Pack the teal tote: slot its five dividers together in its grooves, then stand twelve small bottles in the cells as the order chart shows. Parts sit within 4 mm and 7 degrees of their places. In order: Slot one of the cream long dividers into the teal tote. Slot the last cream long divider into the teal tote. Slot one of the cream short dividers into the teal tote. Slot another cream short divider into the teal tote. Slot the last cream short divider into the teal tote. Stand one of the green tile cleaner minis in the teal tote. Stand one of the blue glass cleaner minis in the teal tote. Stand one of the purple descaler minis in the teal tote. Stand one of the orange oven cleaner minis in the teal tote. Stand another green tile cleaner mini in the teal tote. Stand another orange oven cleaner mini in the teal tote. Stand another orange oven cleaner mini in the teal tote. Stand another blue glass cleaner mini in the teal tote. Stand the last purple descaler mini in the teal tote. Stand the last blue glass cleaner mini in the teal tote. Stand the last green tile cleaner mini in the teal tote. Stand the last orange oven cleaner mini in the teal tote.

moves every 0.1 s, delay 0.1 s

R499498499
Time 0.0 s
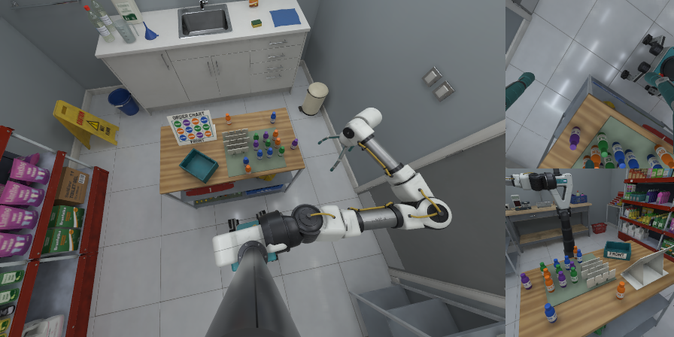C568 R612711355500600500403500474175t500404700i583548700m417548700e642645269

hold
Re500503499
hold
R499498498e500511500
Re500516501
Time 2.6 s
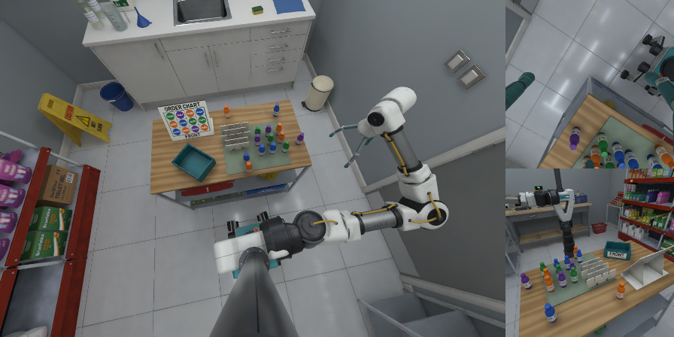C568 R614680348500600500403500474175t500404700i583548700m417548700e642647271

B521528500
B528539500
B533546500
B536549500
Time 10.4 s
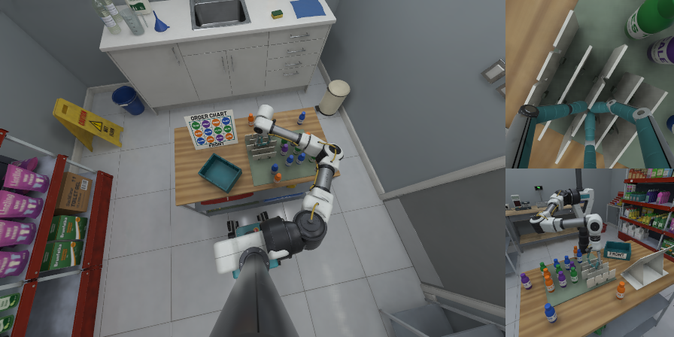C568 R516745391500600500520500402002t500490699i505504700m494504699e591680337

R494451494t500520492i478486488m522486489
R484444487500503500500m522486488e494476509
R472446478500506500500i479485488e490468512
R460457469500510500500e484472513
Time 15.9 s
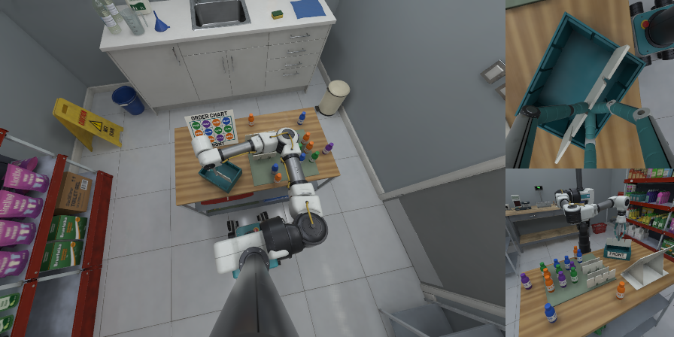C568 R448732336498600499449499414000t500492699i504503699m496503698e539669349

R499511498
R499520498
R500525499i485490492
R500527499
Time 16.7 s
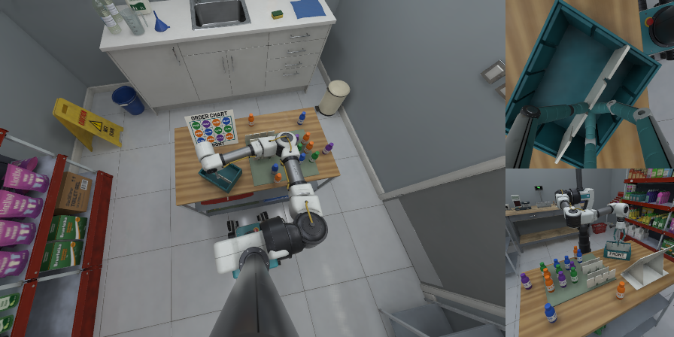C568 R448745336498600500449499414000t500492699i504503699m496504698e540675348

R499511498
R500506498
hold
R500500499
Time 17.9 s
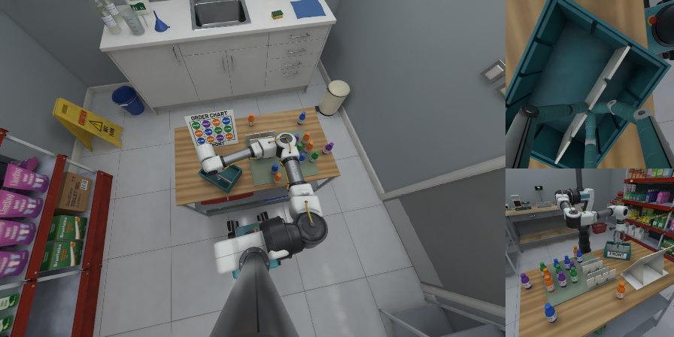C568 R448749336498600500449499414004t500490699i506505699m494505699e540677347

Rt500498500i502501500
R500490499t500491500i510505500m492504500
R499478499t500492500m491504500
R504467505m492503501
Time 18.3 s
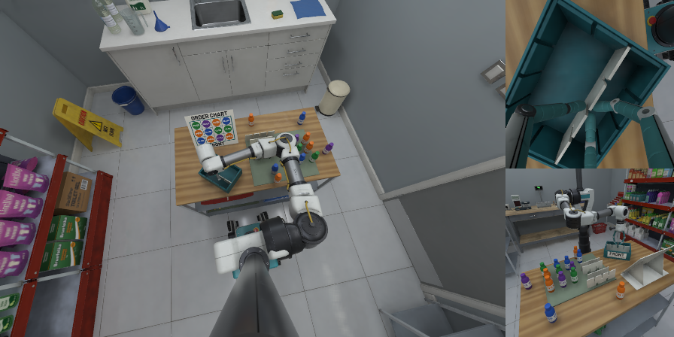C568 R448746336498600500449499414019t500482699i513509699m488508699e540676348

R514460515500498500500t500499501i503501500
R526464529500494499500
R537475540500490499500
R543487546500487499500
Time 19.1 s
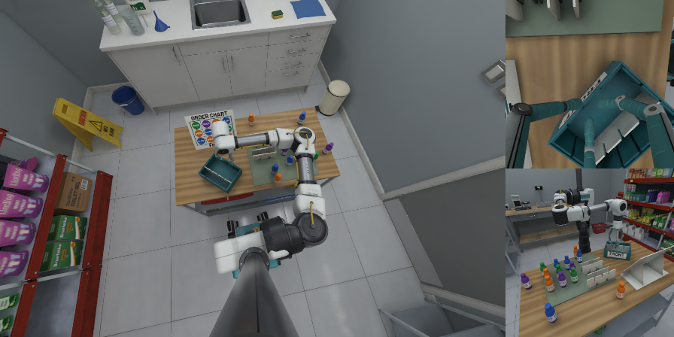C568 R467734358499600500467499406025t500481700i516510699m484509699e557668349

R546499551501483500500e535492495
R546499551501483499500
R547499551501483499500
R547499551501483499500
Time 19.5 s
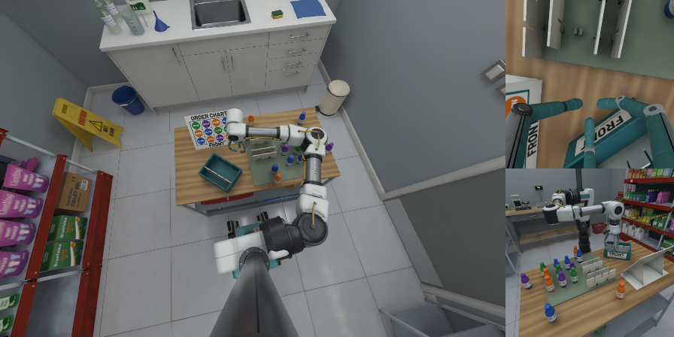C568 R484734377499600499488499401025t500481700i516510699m484509699e571665347

R547500551501484499500
R547501551501484499500
R546502550501483500500
R545505549501484500500
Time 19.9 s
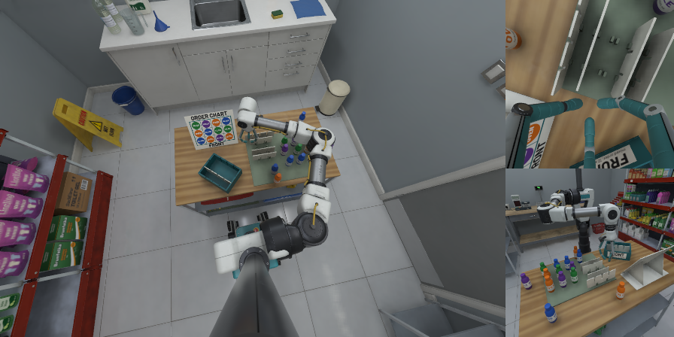C568 R497735392500600500504500400025t500481700i516510699m484509699e576664346

R543510547501487500500e506500498
R536514539501490499500
R527517528
R516515516
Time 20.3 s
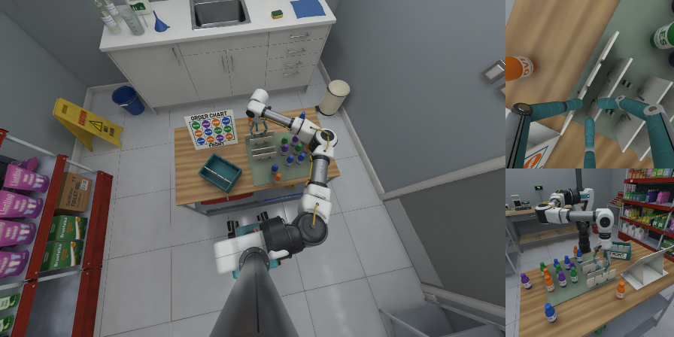C568 R510738407500600500518500402025t500481700i516510699m484509699e578664345

hold
hold
hold
R499499498500500500500
hold
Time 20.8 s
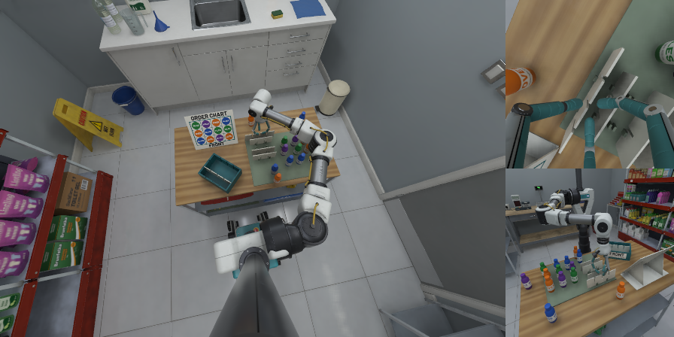C568 R513742410500600500520500402025t500481700i516510699m484509699e578666345

R499501499t500504500i498499500m502499500
R499509499t500506500i496497500m504498500
R499518498t500506500m504498500
R499518498t500506500i496497500m504498500
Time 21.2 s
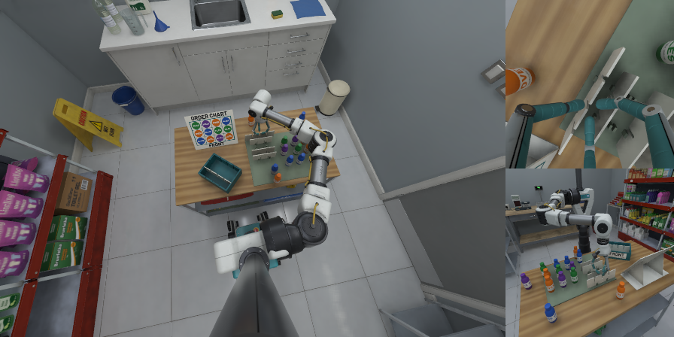C568 R513744410500600500520500402016t500487700i513508699m487508699e578667345

R499512498t500506500i496498500m504498500
Rt500506500i496498500m504498500
Rt500506500i496498500m504498500
Rt500500499i496497500m500499500
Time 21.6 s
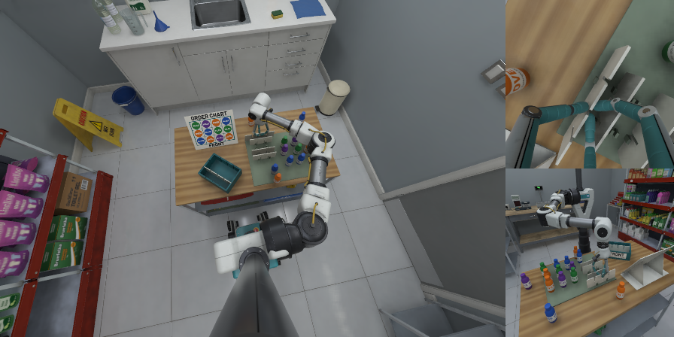C568 R513748410500600500520500402007t500492700i510506700m491506700e578669345

R499499499i495497500
R499498499i495496499
R499496499t500501500i495496500
R499489499t500505499i495496498m506497498
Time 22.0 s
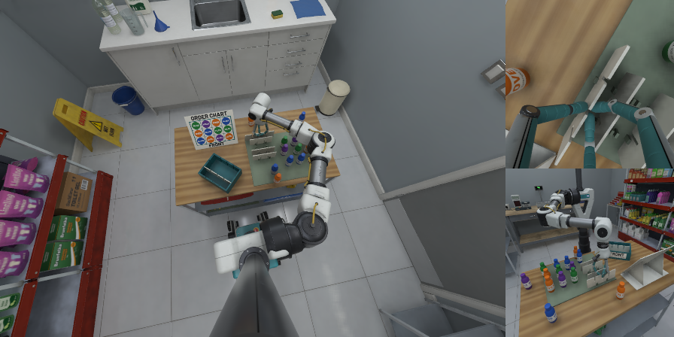C568 R513748410500600500520500402006t500490700i506504700m490505700e577669345

R499480498t500513495i487491493m515492494
R498465497t500518492i481488489m521488490
R494452493t500514494i485489492m512491494
R486446485500503500500e501476502
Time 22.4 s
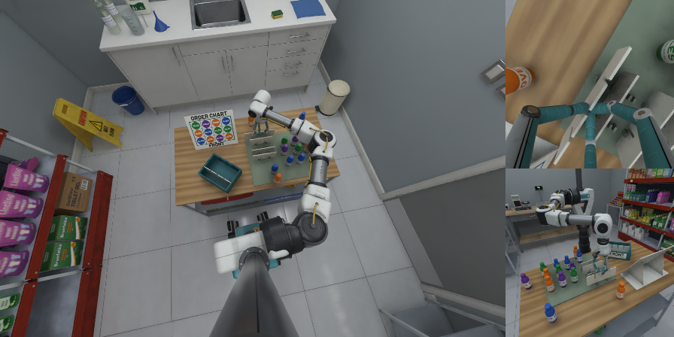C568 R512739410500600500520500402000t500493698i504504699m495504698e578665345

R477447475500506500500e498476503
R467459464500510500500i487488493e496482503
R459471456500514500500t500514495i485487492m512490494
R454484451499517500500t500516494i483486491m514489493
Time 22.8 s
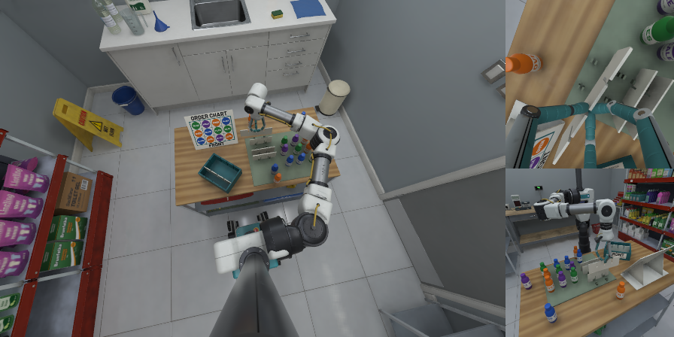C568 R503724400500600501511501401000t500493699i504504699m495504698e578658346

R452492449499518500500i482485490m515488493
R451496448499519500500
R451498447500519500500
R451499447500519500500e475500506
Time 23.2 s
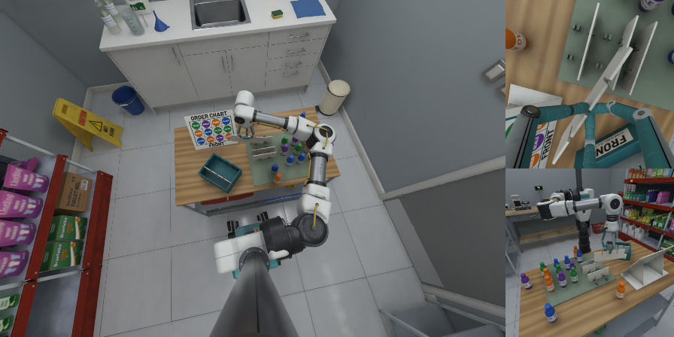C568 R488723384500600500490500401000t500493699i504504699m495503698e572659347

R451500447500519500500
R451500448499519500500
R451501448499519500500i483484490
R452502448499519500500
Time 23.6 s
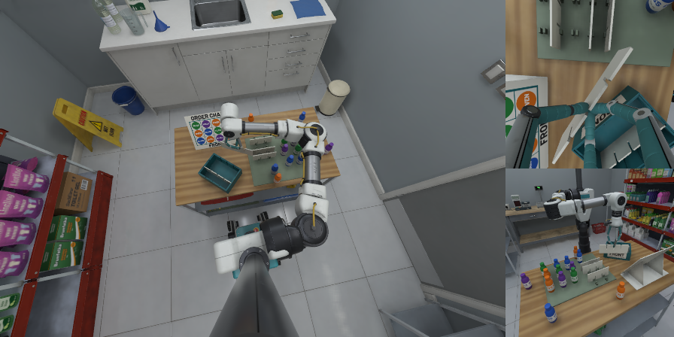C568 R475723369500600500472500404000t500493699i504504699m495503698e565659349

R453503449500518500500
R456504452500516501500t500517493m514487492
R461505458500513501500i483483489
R470507468i482483489m515487492
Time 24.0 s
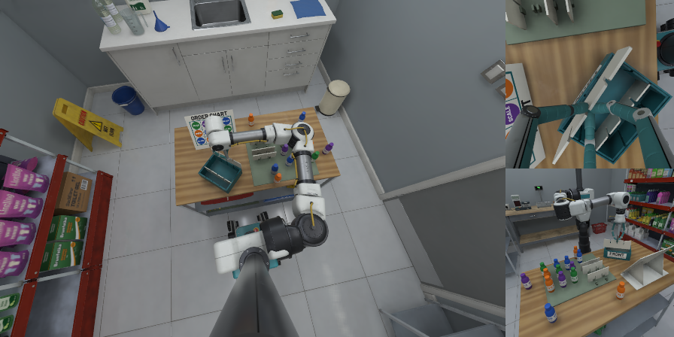C568 R459725352500600500452500412000t500492699i504503699m495503698e550661350

R479507477499505500500t500518493i482483489
R488505487t500519492i482483489
hold
hold
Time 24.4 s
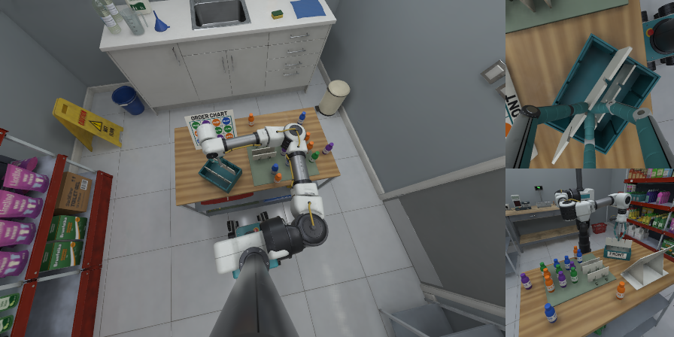C568 R454727346500600500449500414000t500492699i504503699m495503698e546662350

hold
hold
R500505499501497501500e503500500
R500509498501496501500
R500511498501496501500i483482489m515486492
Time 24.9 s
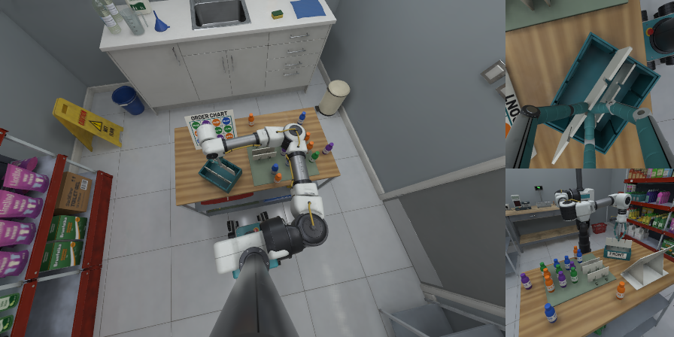C568 R454728346499600500450500413000t500492699i504503699m495503698e546663350

R500509499
hold
R499502499
Ri483482489m514487492
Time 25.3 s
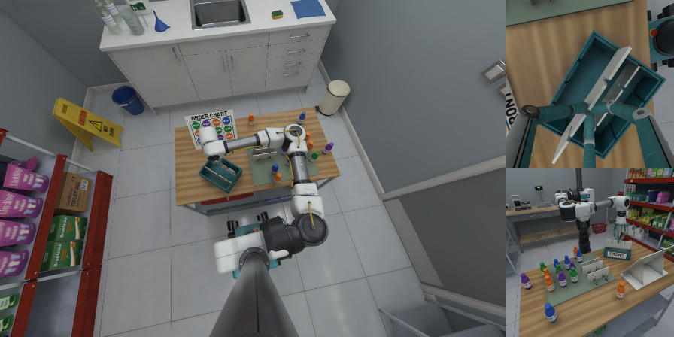C568 R454731346499600500452500412000t500492699i504502699m495502698e546664350

hold
hold
hold
R499499499500501500500m513487493
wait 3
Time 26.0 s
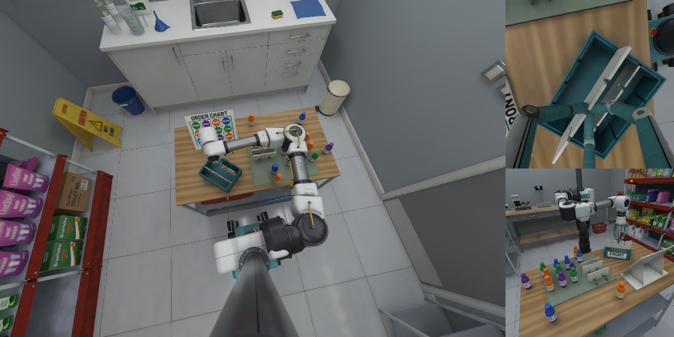C568 R454731346499600500451500413000t500492699i504502699m495502698e546664350

R499500499
R499502499
R499503499
R500503498i484481489m512487493
R500502498
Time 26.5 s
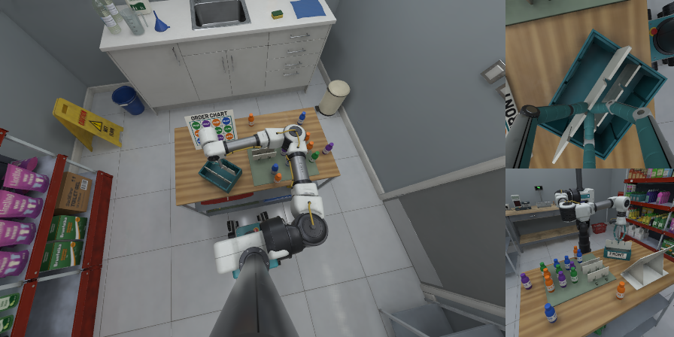C568 R454732346499600500451499413000t500492699i504502699m495502698e546665350

hold
hold
R499499499t501520492m511487494
hold
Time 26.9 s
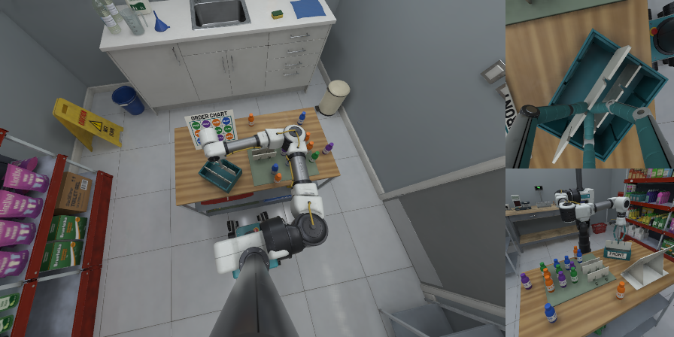C568 R454732346499600500451499413000t500492699i504502699m495502698e546665350

hold
R500505498501500500500
R500511498
R500520498
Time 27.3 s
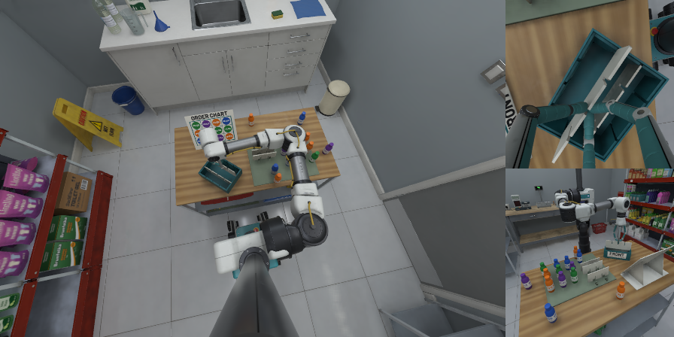C568 R454733346499600500451500413000t500492699i504502699m495502698e546665350

R500525498501500500500
R499527498
R499525499t501521491i485481490m510488494
R499522499
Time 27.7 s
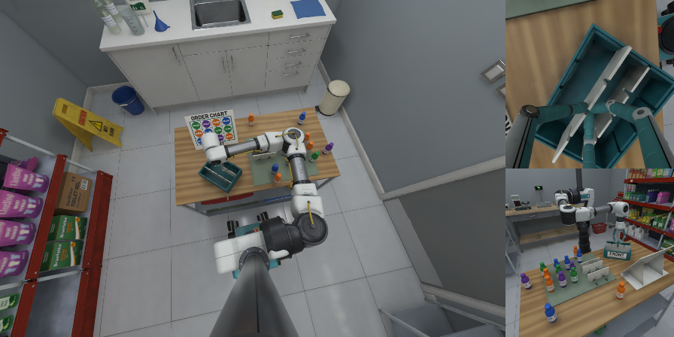C568 R454742346499600501451500413000t500492699i504502699m495502698e546670349

R500519499
R499515499
R499511498
hold
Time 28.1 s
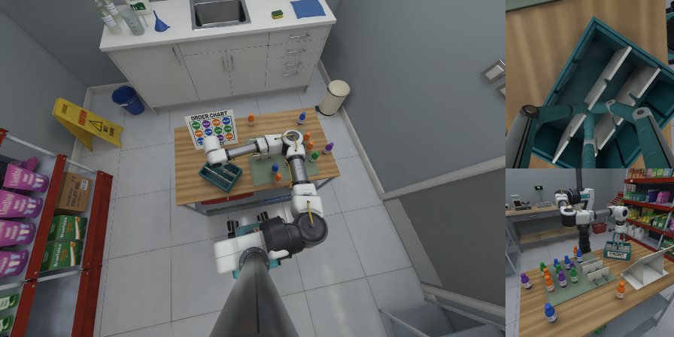C568 R454748346499600501451500413000t500492699i504502699m495502698e546674348

R500502498
R500500499
Rt501521491m509487495
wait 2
R499501499t500511496i492490495m505493497
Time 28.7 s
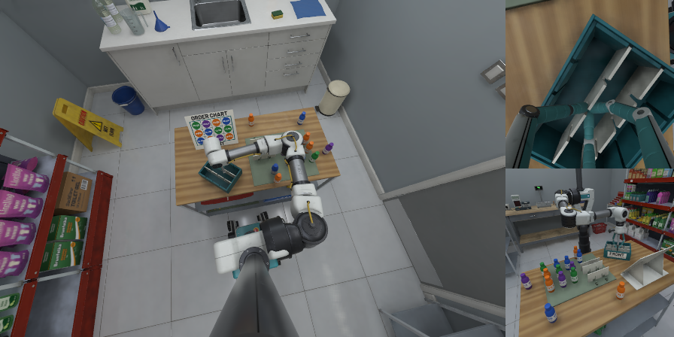C568 R454749346499600501451500413000t500491699i504502699m495502698e547674349

Rt500500501i500500501m501500500
Rt500499500i501500500m499500500
Rt500499500i501501500m498501500
R500500499t500499499i502501499
R500496499t500498500i503501500m497501500
R500484499t500491500i512506500m491505500
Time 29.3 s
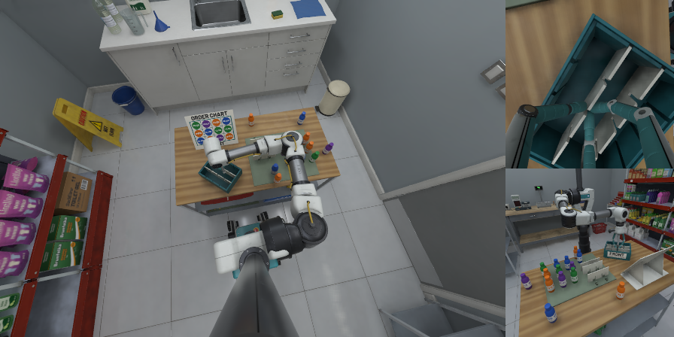C568 R454749346499600501451500413004t500489699i505504699m493503698e546674348

R502470500t500490501i510505501m492505501
R514460505500497500500t500494500
R531459510500493500500t500500501m498502501
R549469517500487500500t500502500e550479500
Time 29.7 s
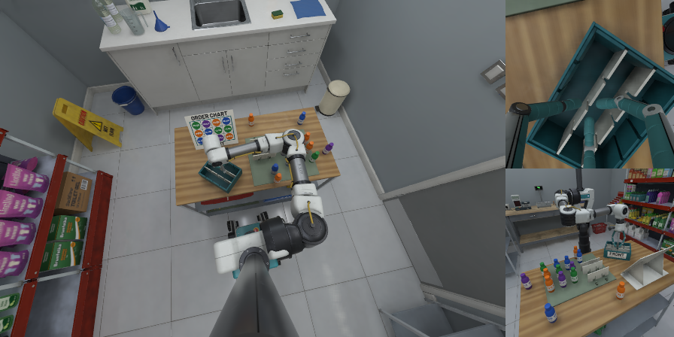C568 R457740347499600501452501412024t500479699i516509700m485508699e551669349

R561483521500482499500
R568493523500478499500
R570498523499476499500
R570500524499476499500
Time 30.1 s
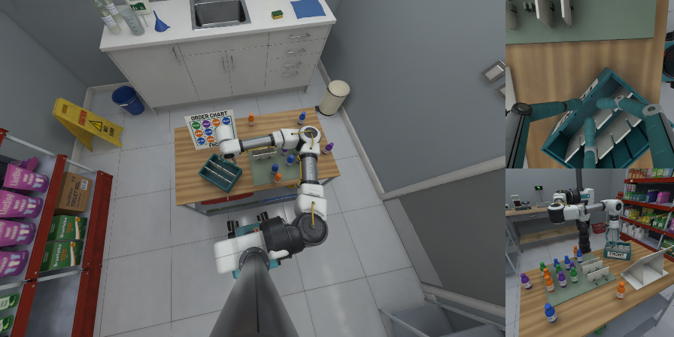C568 R473735353499600501468501405024t500481700i516509700m484509699e565665349

R570502524500476499500
R570504524500476499500
R570505524500476499500e556495475
R568507524500478499500
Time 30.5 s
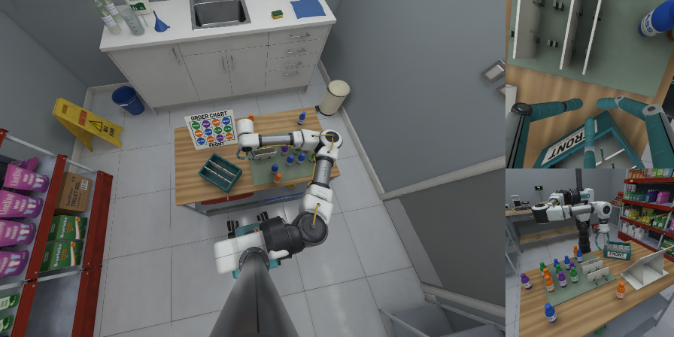C568 R498736363499600500497500400024t500481699i516509700m484509699e590664341

R563510522500481499500
R550514517500486499500
R535516511500491499500
R519512506
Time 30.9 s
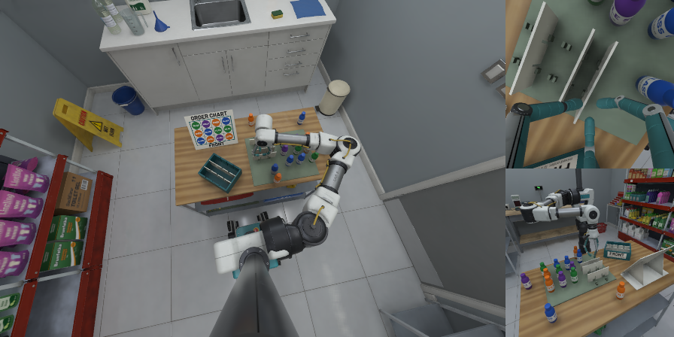C568 R517739370499600499517500402024t500481699i516509700m484509699e602664334

hold
hold
hold
hold
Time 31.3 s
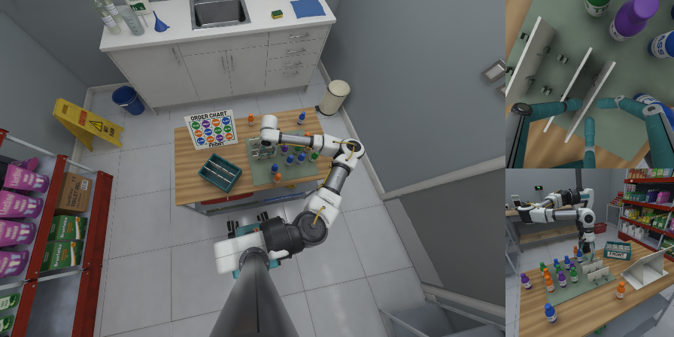C568 R520742371500600500520500402024t500481699i516509700m484509699e604665333

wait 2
R499509499t500505500i495498500m504498500
R499517499
R500518498t500505500i495497500m504498500
R500511499t500505500i496497500m504498500
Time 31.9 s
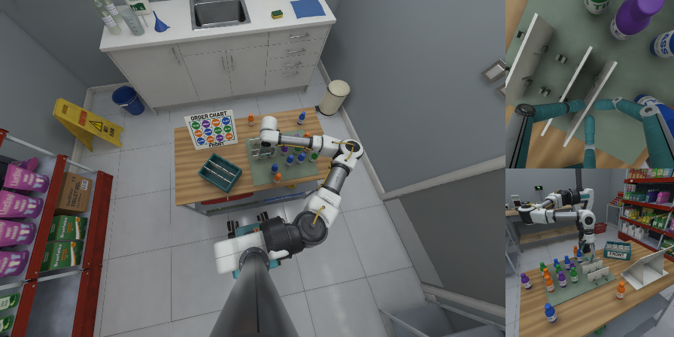C568 R520746371500600500520500402014t500486699i511507700m488507699e603666333

Rt500505500i496497500m504498500
R499501499t500505500i495497500m504498500
Rt500505500i495497500m504498500
Rt500500499i500500499m504497500
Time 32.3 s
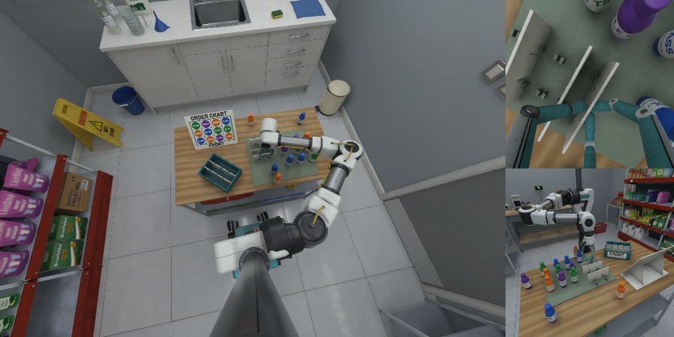C568 R520747371500600500520500402006t500490700i508505700m492505699e603667333

R499498499t500499499i501500499m504497500
R499496499m505496499
R500489499t500504499i495497499m504497498
R499479498t500512496i486492495m512492494
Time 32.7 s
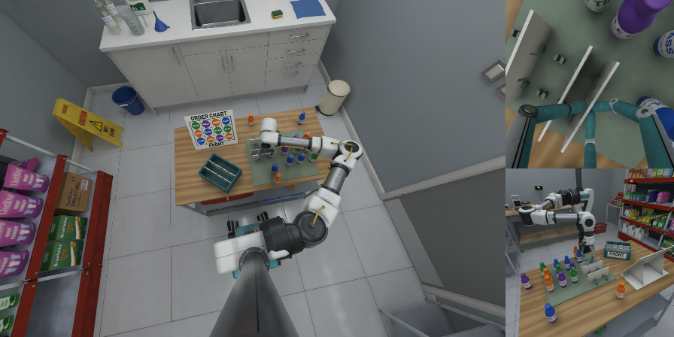C568 R520747371500600500520500402005t500489699i508505699m495504700e603667332

R495463497t500519493i478487490m519488490
R487451495500498499500t500520492i477486488m522486488e495479506
R471447492500494499500e482478514
R456452487500489499500e471479520
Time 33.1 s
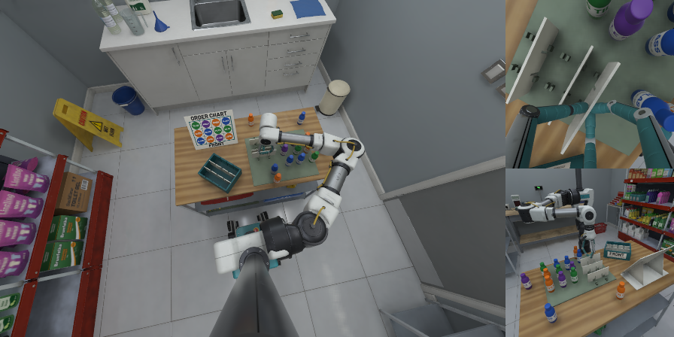C568 R517734370500600500522500402000t500492698i504504699m496503699e601661335

R443464483500484500500e460485524
R435475481500481500500e454490525
R431486479500478500500e447495525
R429492479500477500500e444498523
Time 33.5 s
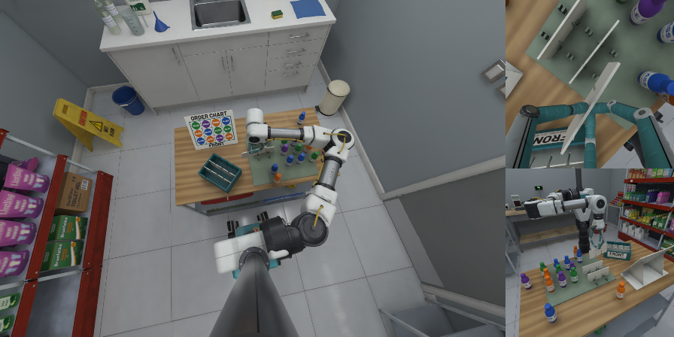C568 R501725366500600500537500407000t500492698i504504699m496503699e591658341

R428496478500477500500e439500521
R428498478500477500500e440501517
R428499478500477500500e437501514
R429499478500476501500e436500510
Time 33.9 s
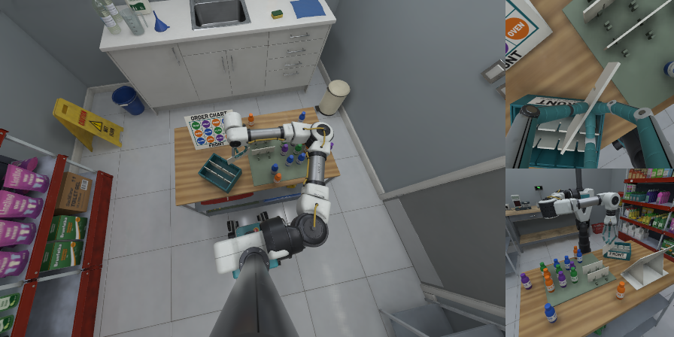C568 R478724359501600500560500420000t500492698i504504698m496503699e571657348

R429499478500476501500
R429499479500477501500
R434501480500480501500
R441503482500484501500
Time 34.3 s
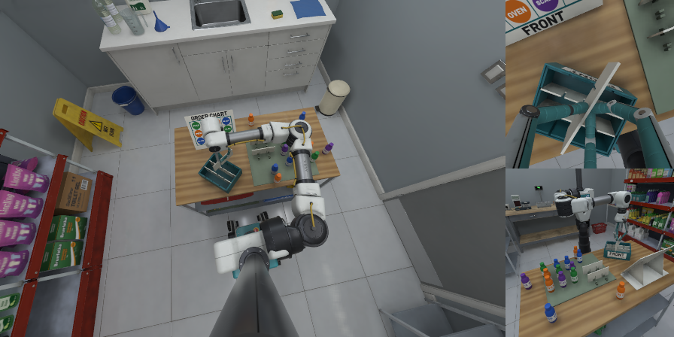C568 R456724352500600499579499438000t500492698i504504698m496503699e550657350

R456507486501490501500
R470509490501494501500
R484508494
hold
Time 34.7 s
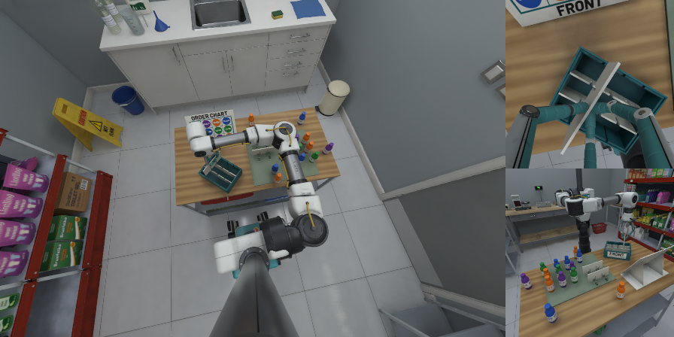C568 R442727348500600500586500449000t500492698i504504698m496503699e534659349

hold
hold
hold
R498504499501499498500
R497508499502498497500
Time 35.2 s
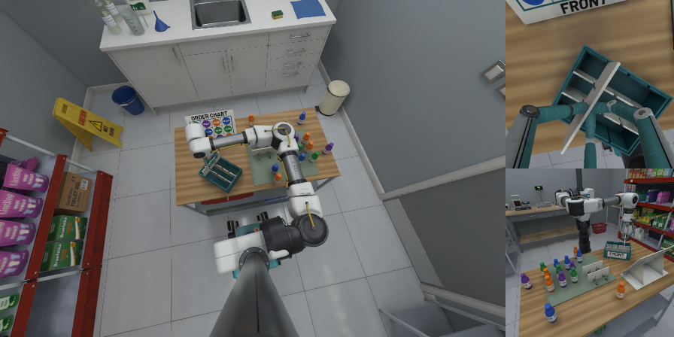C568 R441727348499600500586500449000t500492698i504504698m496503699e534659349

R497510498502498497500
R498508498
R499505498
hold
